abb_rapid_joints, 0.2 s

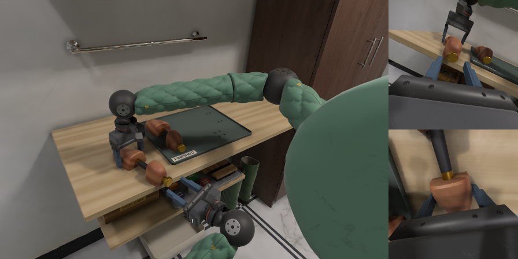R joints 98 16 -98 95 -83 84 -129, 743 121 15, 0 0 -100, -45 89 1, 83. L joints 23 13 -63 136 -69 -106 -124, 543 20 22, 90 43 0, 43 -89 14, 51. Torso joints 461. Base. Camera 58 206 546, 77 -37 -52, -41 -91 4
T_ROB_R: MoveAbsJ [97.9,16.1,-97.8,94.9,-83.1,83.5,-129.0], vmax, fine, tool0;
T_ROB_R: g_MoveTo 82.9;
T_ROB_L: MoveAbsJ [23.2,12.5,-63.5,136.3,-69.1,-105.8,-124.1], vmax, fine, tool0;
T_ROB_L: g_MoveTo 50.5;
Set_torso [460.9];
Set_base [0.0,0.0,0.0];

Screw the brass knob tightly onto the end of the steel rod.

T_ROB_R: MoveAbsJ [97.6,14.8,-97.8,91.9,-83.1,83.6,-130.6], vmax, fine, tool0;
T_ROB_R: g_MoveTo 73.1;
T_ROB_L: MoveAbsJ [19.4,10.1,-63.1,136.6,-73.0,-103.2,-126.0], vmax, fine, tool0;
Set_torso [461.9];
